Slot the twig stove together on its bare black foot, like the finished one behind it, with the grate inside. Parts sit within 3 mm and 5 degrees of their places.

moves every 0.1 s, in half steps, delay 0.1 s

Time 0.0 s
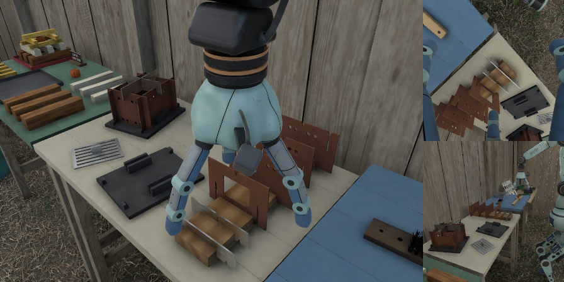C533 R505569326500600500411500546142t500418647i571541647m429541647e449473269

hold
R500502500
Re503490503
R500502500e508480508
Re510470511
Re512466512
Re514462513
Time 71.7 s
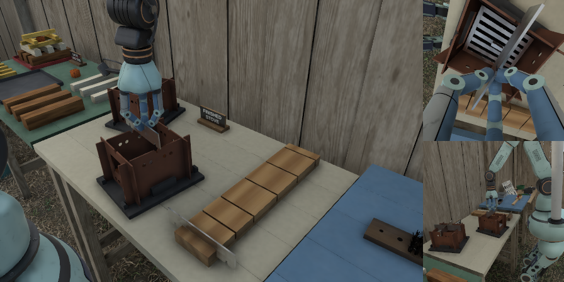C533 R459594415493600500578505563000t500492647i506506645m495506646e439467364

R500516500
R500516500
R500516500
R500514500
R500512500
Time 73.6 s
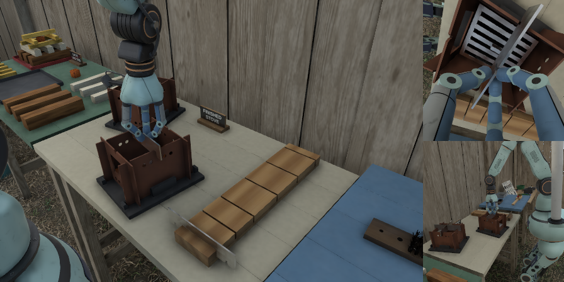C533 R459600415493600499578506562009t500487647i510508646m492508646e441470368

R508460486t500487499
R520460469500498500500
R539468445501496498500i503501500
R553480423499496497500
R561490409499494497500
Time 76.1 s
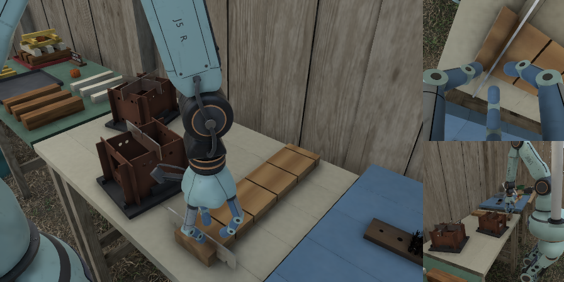C533 R496622360500600500569500573031t500476646i520511647m480512646e470477354

R497524497t500504500i496498500m504498500
R499512497t500504500i496498500m504498500
Rt500504500i496498500m504498500
Rt500504500i496498500m504498500
Rt500504500i495497500m504498500
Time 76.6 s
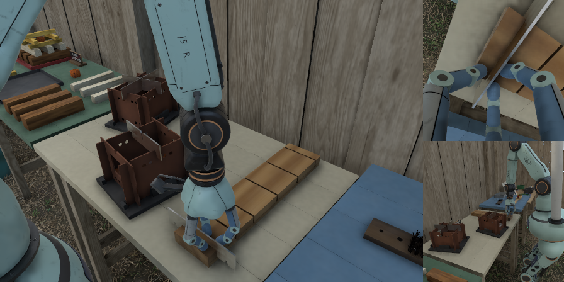C533 R495625359500600500569500573018t500483646i514508647m486509647e473479355

Rt500504500i495497500m504497500
Rt500504500i495497500m504497500
Rt500504500i495497499m504497500
Rt500504500i500499499m505497500
Rt500504500m505497499
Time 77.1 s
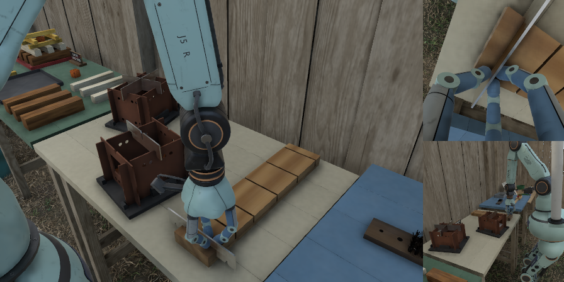C533 R496625359500600500569500573007t500489647i509506647m490506647e473479355

Rt500499500m506496499
Rt500502498i496497498m504497497
Rt500508496i488493494m510493493
R498498499t500514493i482490489m516489488
R500488500t500515492i482489488m517488487
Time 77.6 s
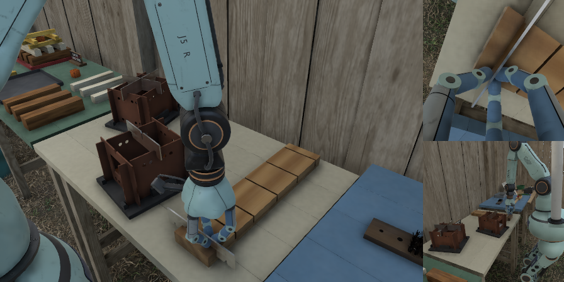C533 R495625359500600500569500573001t500491646i507505645m495505646e473479355

R500476500
R500468500
R500462500i485490489
R502450501
R500436500499498502500
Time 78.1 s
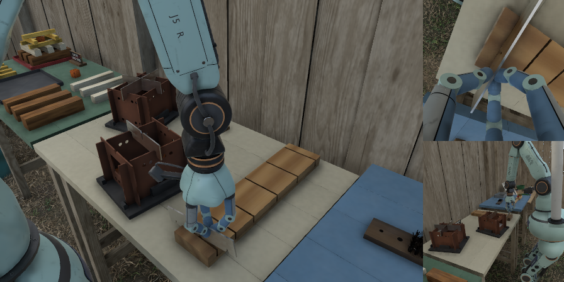C533 R495616359500600500569500573000t500491646i506505645m495504645e465473351

R498418504499492502500
R496404509499484502500
R488404523498470504500
R481410540499454506500
R473430558499444506500
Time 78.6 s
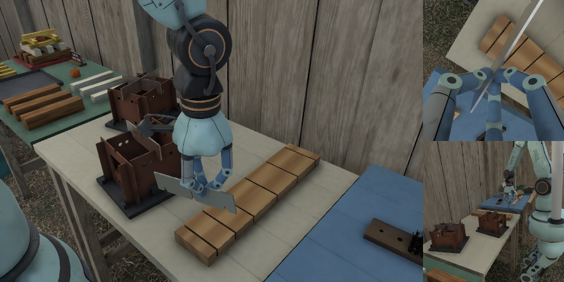C533 R493591364498600499550502587000t500491646i506504645m495504645e443462344

R463450571499438506500
R459468580499434508500
R459486580499434508500
R456496583499434508500
R455500585499436508500
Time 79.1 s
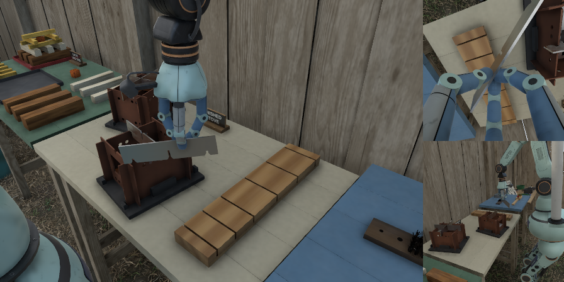C533 R483583383495600495497505600000t500491646i506505645m495504645e438461346

R454502587499436506500
R452502592501438507500
R449504593499444506500
R450506592499454506500
R455510585500472504500
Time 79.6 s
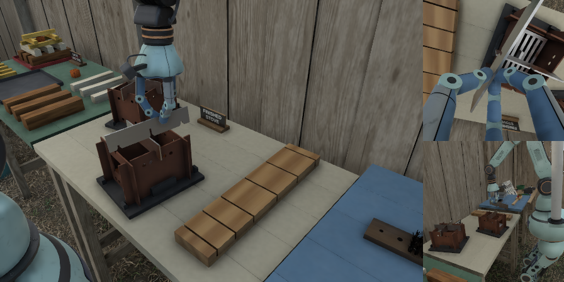C533 R468584409494599489440505580000t500491646i506505645m495504645e440465360

R459514574501490503500
R470518555
R481520533
R494514515502500501500
R498504504
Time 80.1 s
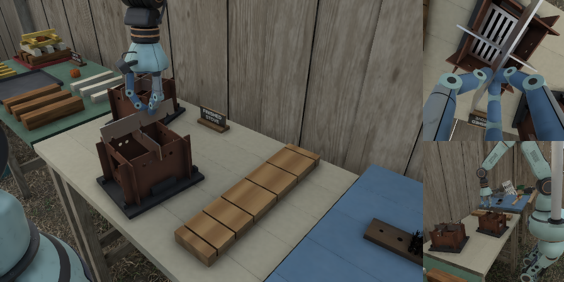C533 R462588422494599489436505577000t500491646i506505645m495504645e440470369

hold
hold
hold
hold
R500506500500502504500
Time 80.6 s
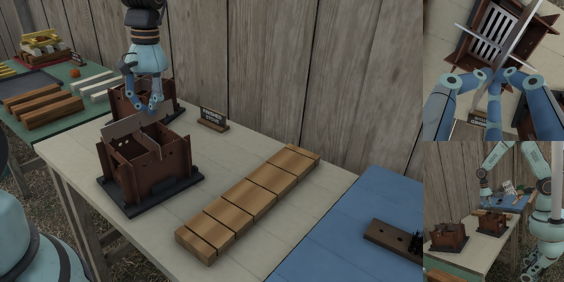C533 R462588422493599489436504577000t500491646i506505645m495504645e440470369

R500512500499502506500
R500514500
R500516500
R499520497
R501522498
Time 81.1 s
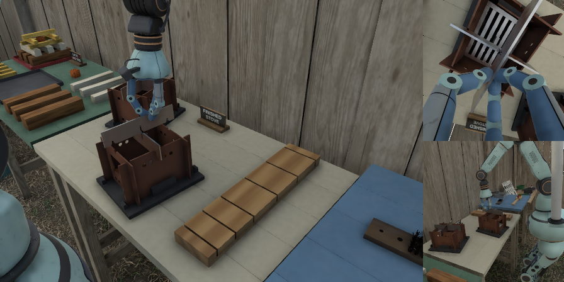C533 R461593422491599489437503578000t500491646i506505645m495504645e442471372

R500520500
R500518500
R500518500
R500516500
R500516500
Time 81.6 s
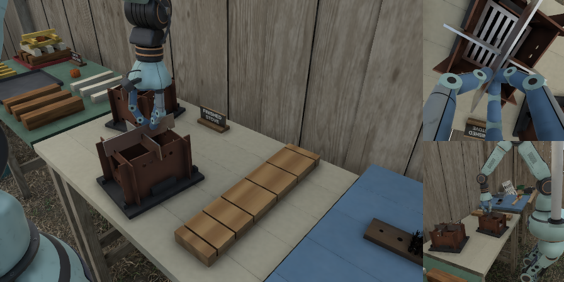C533 R462597422491599489437503578000t500491646i506504645m495504645e443473374

R498516499
R498512499
R500508500
R500506500
R498504499
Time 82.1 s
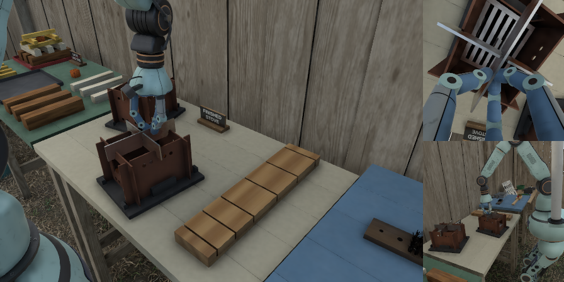C533 R462601422491599489437503578000t500491646i506504645m495504645e444475377

hold
hold
Rt500510494i489493492m513492491
R499498497t500504499i496497498m504497498
Rt500499500i501500500m499500500
R499494497t500497500i503502500m497502500
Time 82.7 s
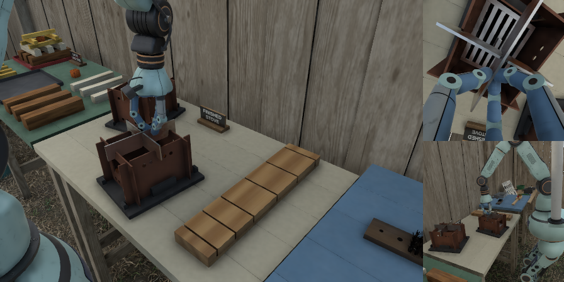C533 R462601422491599489437503578002t500489647i506505645m494505646e444475376

R498480499t500495499i504502499m496502499
R498462499t500483500i515508501m483509500
R497440497501500498500t500477500i522512501m476513500
R491428492504500495500i519510502m480510501
R475434478508500492500i512506501
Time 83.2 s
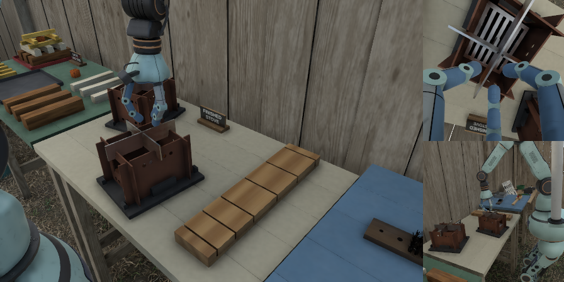C533 R461589421492599491437502578047t500467646i525515646m473516646e440469368

R459448465509500493500t500497500
R446468453509500493500
R441484449509500493500
R451494457507500494500
R465498470
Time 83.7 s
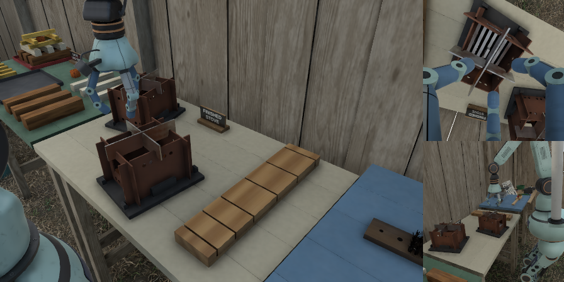C533 R447581410500600500437500578055t500464646i530517647m469518646e430460349

R480500485500500500500
hold
hold
hold
hold
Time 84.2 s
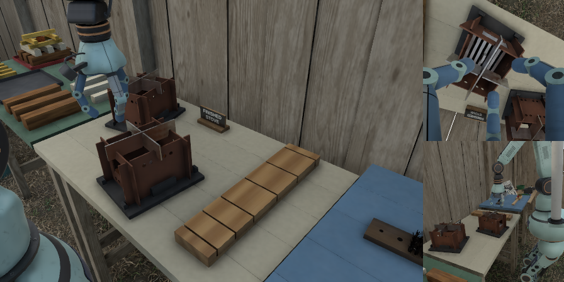C533 R445581408500600500437500578055t500464646i530517647m469518646e429460346

hold
hold
hold
hold
hold
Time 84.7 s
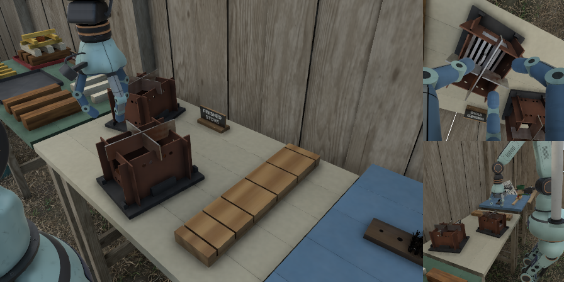C533 R445581408500600500437500578055t500464646i530517647m469518646e429460347

hold
hold
hold
hold
hold
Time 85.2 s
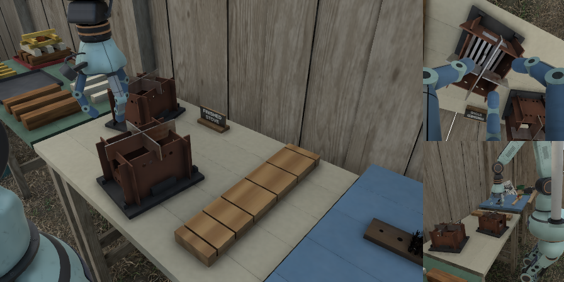C533 R445581408500600500437500578055t500464646i530517647m469518646e429460347

done
